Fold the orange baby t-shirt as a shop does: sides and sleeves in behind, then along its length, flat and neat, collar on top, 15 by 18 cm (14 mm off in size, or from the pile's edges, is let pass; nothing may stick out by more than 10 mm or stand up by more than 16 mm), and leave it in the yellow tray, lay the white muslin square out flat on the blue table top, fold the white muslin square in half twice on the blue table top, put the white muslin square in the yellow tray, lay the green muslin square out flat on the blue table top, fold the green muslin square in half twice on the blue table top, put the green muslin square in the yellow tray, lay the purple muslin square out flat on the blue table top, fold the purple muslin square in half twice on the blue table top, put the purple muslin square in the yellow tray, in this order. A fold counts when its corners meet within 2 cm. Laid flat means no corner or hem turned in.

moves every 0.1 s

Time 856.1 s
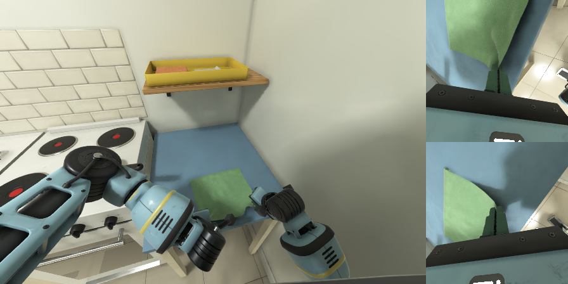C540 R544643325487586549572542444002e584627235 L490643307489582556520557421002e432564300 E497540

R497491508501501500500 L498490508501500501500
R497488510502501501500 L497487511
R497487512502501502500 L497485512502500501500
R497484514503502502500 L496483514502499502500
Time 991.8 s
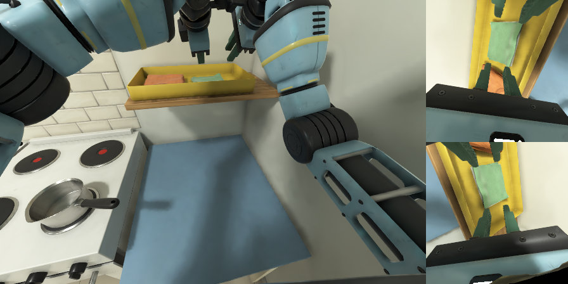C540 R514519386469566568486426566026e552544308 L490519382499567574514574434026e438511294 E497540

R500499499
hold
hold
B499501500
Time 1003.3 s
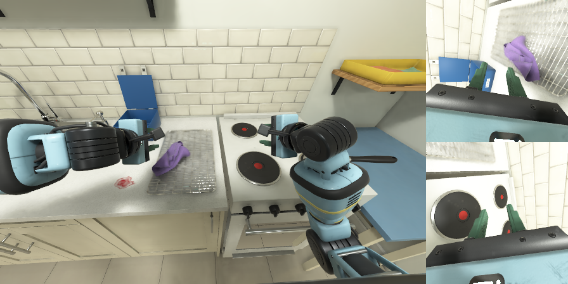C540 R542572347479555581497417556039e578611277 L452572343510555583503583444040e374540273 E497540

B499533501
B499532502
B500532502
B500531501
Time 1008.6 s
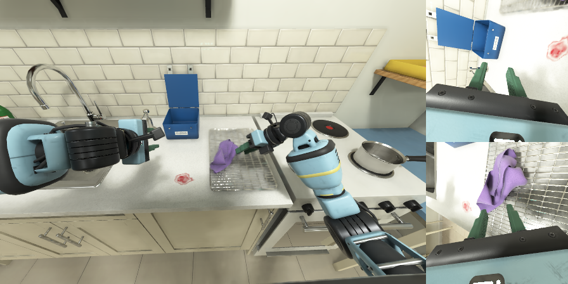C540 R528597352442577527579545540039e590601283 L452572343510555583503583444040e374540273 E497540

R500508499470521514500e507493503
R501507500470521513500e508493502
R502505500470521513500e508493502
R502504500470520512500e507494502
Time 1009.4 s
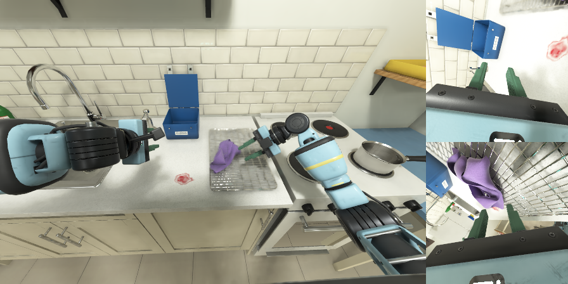C540 R530601352424565501549559436039e596596285 L452572343510555583503583444040e374540273 E497540

R506498503473517507500e505495501
R506498503475516507500e505495501
R506498504477514507500e505495501
R506498504478513506500e505495501
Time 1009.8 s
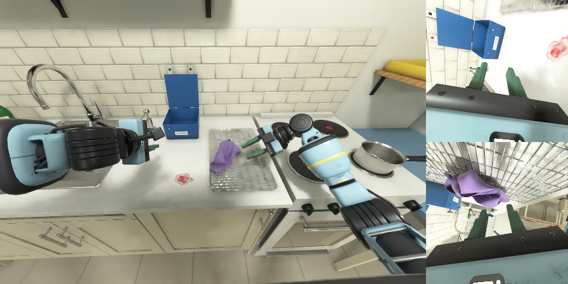C540 R533600354417556497527534410039e598594285 L452572343510555583503583444040e374540273 E497540

R505497504480512505500e504496501
R505496504483510505500e504497501
R505497504485509504500e503497501
R505498503487507503500e503497500
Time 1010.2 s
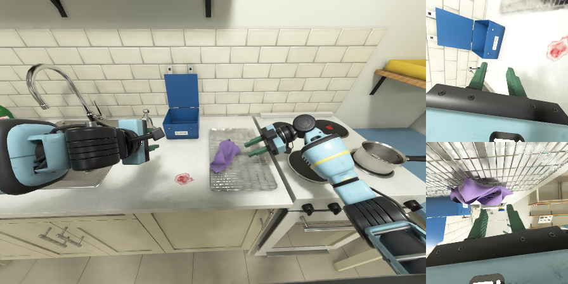C540 R535598356414550496511511401039e600592285 L452572343510555583503583444040e374540273 E497540

R504498502489506503500e502497500
R503499502492505502500e502499500
R502499502495503502500
R501500501497501501500
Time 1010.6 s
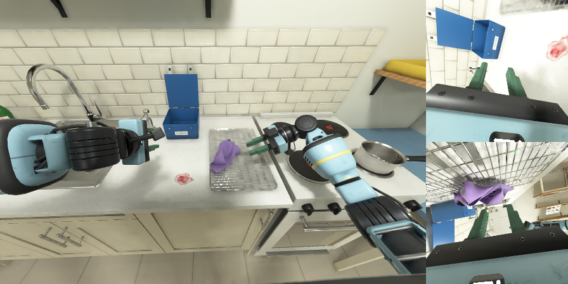C540 R536598356412547496505501400039e600591285 L452572343510555583503583444040e374540273 E497540

hold
hold
hold
B505500500
B517499499
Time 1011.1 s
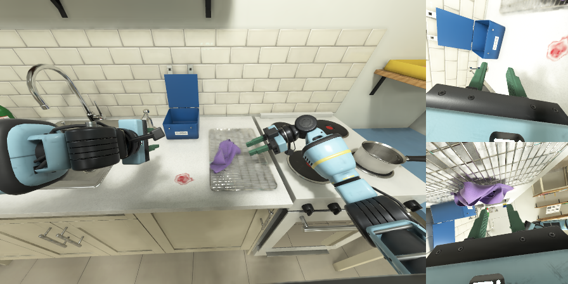C540 R536598356412547496505500400039e600591286 L452572343510555583503583444040e374540273 E497540

B533499498
B547498498
R500503505 B553498497
B551498497
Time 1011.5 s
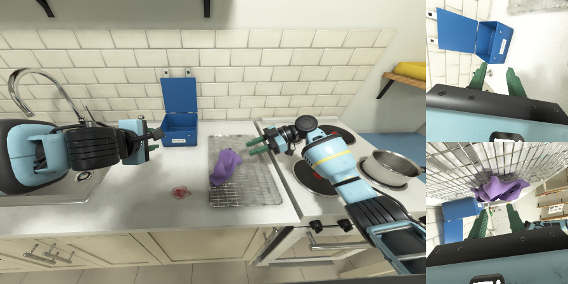C540 R536598356412547496505500400039e600591285 L452572343510555583503583444040e374540272 E497540

B541498498
B527499499
hold
hold
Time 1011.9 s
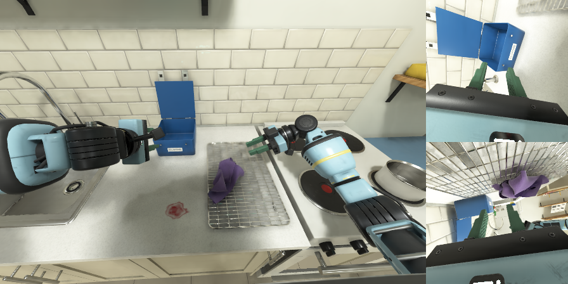C540 R536598356412547495505500400039e600591284 L452573343510556582503583444040e374540271 E497540

hold
hold
hold
hold
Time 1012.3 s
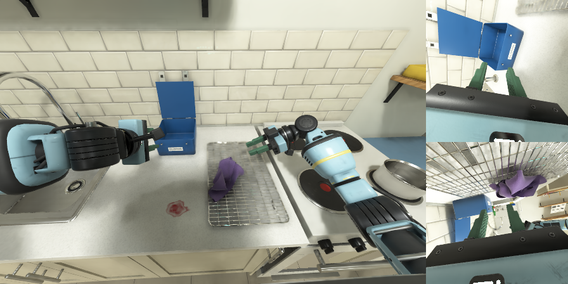C540 R536598356412547496505500400039e600591286 L452572343510555583503583444040e374540273 E497540

hold
hold
hold
hold
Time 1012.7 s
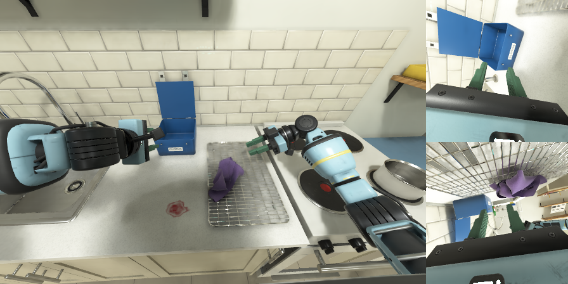C540 R536598356412547496505500400039e600591286 L452572343510555583503583444040e374540273 E497540

R498502501498501499496
R497504501496502498488
R495506501495503497500
R493508501494504497493
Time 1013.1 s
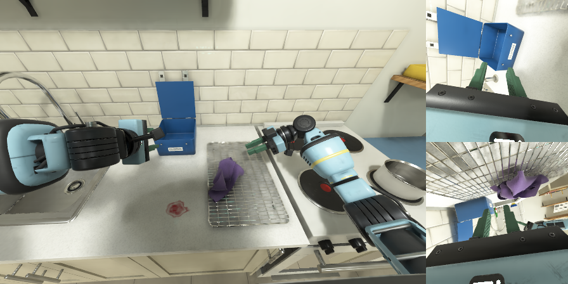C540 R535600357413549496502495400027e599591286 L452572343510555583503583444040e374540273 E497540

R491509501494504497500
R491510501494504497496
R490510500495503498500
R488510500496502498500
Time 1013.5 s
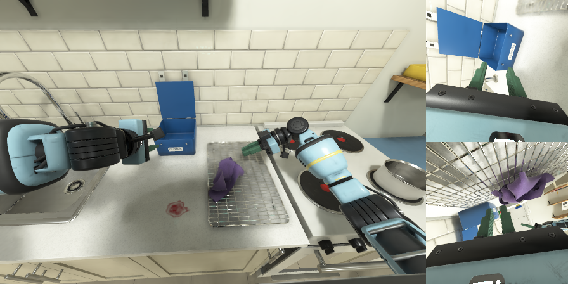C540 R531603357415552496497487401016e598592286 L452572343510555583503583444040e374540273 E497540

R487510500
R488509499
R489509498
R489508498500500500497
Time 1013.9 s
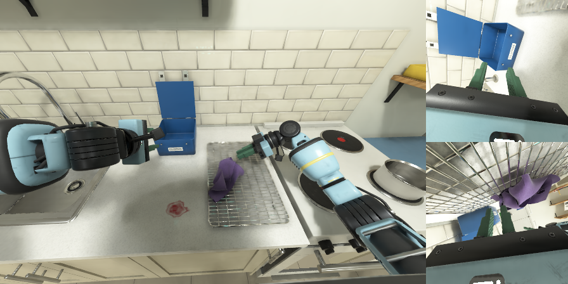C540 R526607357415553496496485401016e595594287 L452572343510555583503583444040e374540273 E497540

R490506499
R493505499
R496503499
hold
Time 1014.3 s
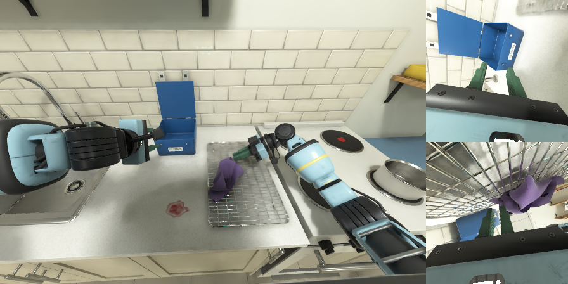C540 R522610356415553496496485401013e593595286 L452572343510555583503583444040e374540273 E497540

hold
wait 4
R498500500
R497501500
R496502500
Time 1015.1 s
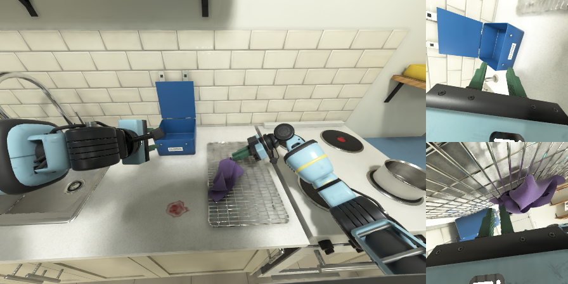C540 R522610356415553496496485401013e593595287 L452572343510555583503583444040e374540273 E497540

R496503500
R496503500
R496503501
R496503501
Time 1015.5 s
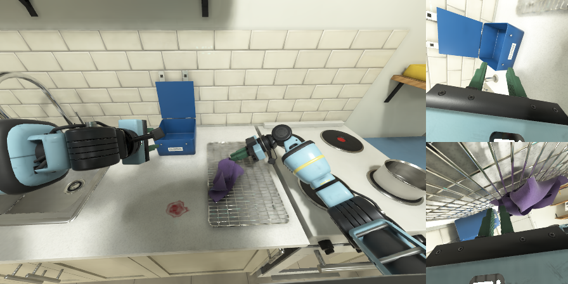C540 R520611356415553496496485401013e592595287 L452572343510555583503583444040e374540273 E497540

R495503501
R496503502
R496502502
R496502502
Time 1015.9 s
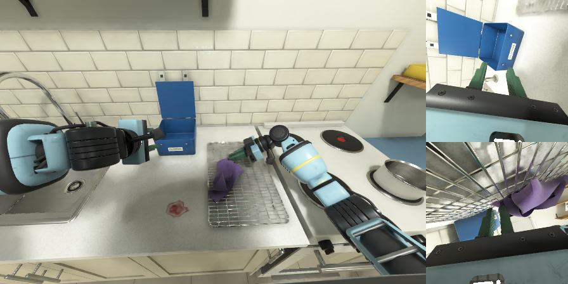C540 R518612357415553496496485401013e590595287 L452572343510555583503583444040e374540273 E497540

R496502501
R497501501
R497501501
R498501500
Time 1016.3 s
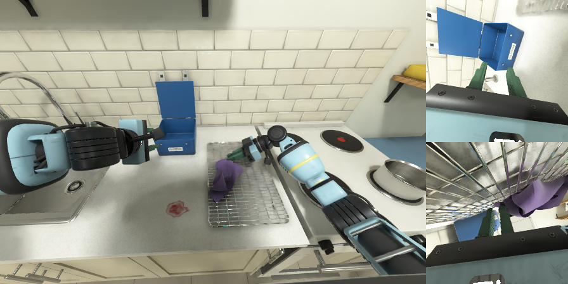C540 R516613357415553496496485401013e589595288 L452572343510555583503583444040e374540273 E497540

hold
R500500500
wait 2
R502497501 L502500499498499499500
R505494502 L504501498496498497500
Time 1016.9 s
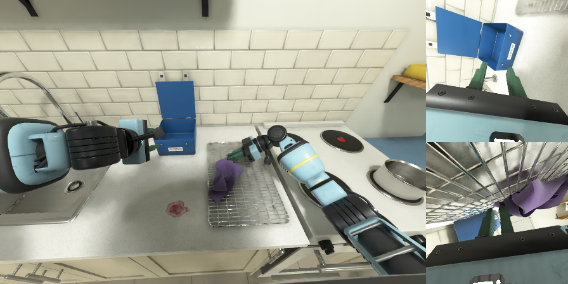C540 R517612358415553496496485401013e589595288 L453572343510557582505582443040e374540273 E497540

R509492502 L505501498494497496500
R511492501501500500503 L506502498493497495500
R512491500502499501500 L507501498493496495500
R513490499504498502503 L508502497492496495497
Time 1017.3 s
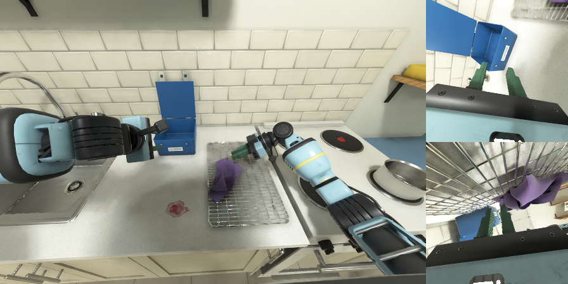C540 R522608358415552496497487401018e591594288 L456573342510564576513575435039e377539275 E497540

R515488499506496502500 L508503497491495494500
R516487498507496503500 L509503497491495493500
R517487497507496504500 L510504496490495493500
R518487496506496504506 L511504495489495492500
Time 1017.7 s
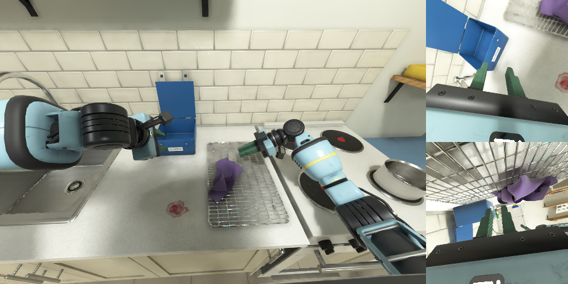C540 R528604357413549496502496400018e596594286 L459574341512572569524565428037e380538278 E497540

R517486495504497504500 L512504495488494492500
R517486495502499504504 L512504496488494492497
R516486494501499504500 L513505495488494491500
R516486492500499504503 L514506495487493491500
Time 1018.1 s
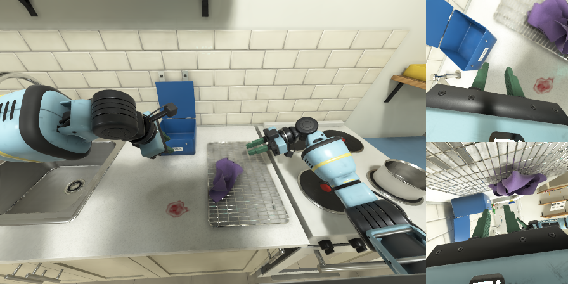C540 R536597354410544496505501400031e600593284 L465577338517582554540545420034e383539282 E497540

R515487490499500505500 L515506494487493491500e510499508
R515488490499500505504 L515506494487493491500
R513489490500500505500 L515506494487493490500
R511490490500500505503 L515506494486493490497
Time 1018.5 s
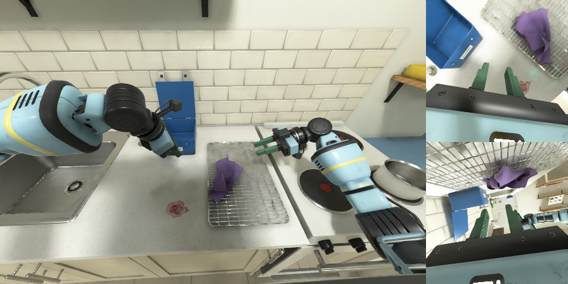C540 R542592350407537496505500400038e605594280 L471579336524589539553522418034e387540285 E497540

R510490490500500505500 L516506494486493490500
R509491491499500504500 L517506494486493490500
R508493492499500503500 L517508494486493491500
R506495493500500503500 L516507494487493491497
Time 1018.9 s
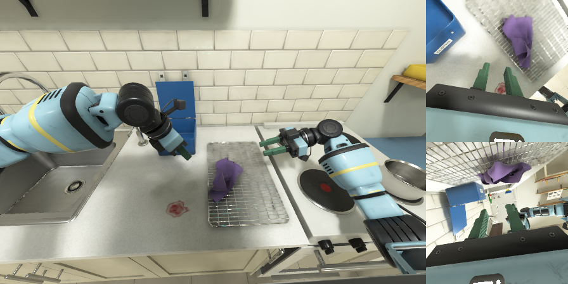C540 R546589346405532496505500400038e608595276 L479582333533591523563497422028e391543288 E497540

L516509494487494491500
R501499499500500501503 L516510494487494490500
R500500500 L516511494488493491500
L515512494488493491500
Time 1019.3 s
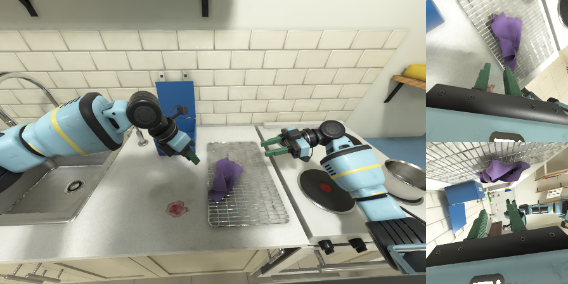C540 R546588345405531496504500400041e609596275 L485586331544589510568474432028e394549290 E497540

L516512494489494492500e504511502
L515513495489495492497
L514512496490495492500
L513512495490495493500
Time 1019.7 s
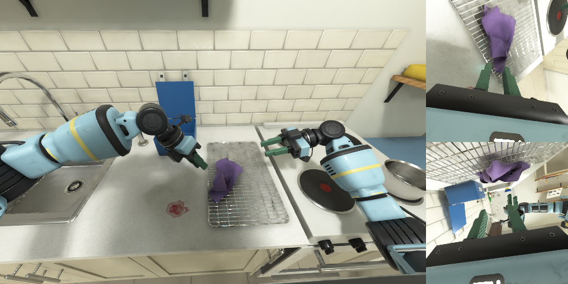C540 R546588345405531496504500400041e609596275 L491591329553585501569458441025e395554291 E497540

L512511495491495494500
L512511496492496494500
L510510497493496494500
L509509497493496495500
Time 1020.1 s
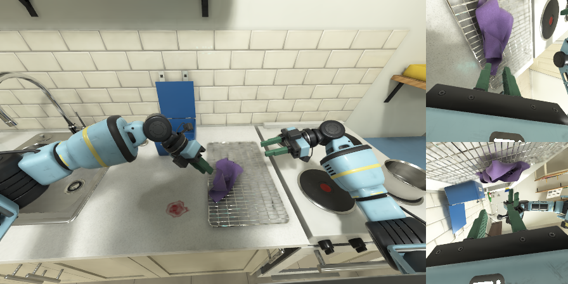C540 R546588345405531496504500400041e609596275 L496596327561579494568444453025e397560291 E497540

L508507498494497496500
L507507498495498497500
L504504499497499498500
L502502499499499499500
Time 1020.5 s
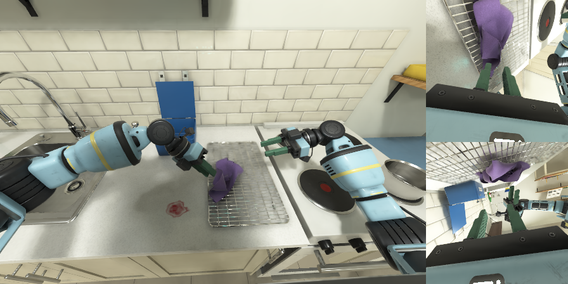C540 R546588345405531496504500400041e609596275 L499599326564576491567438459025e398563291 E497540

hold
hold
L502502500
L504504499500500500497
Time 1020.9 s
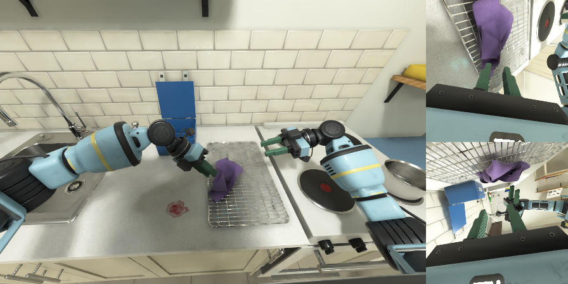C540 R546588346405531496504500400041e609596275 L500599326564576491567438459025e399564291 E497540

L507506499
L508506499
L509508498
L510509498
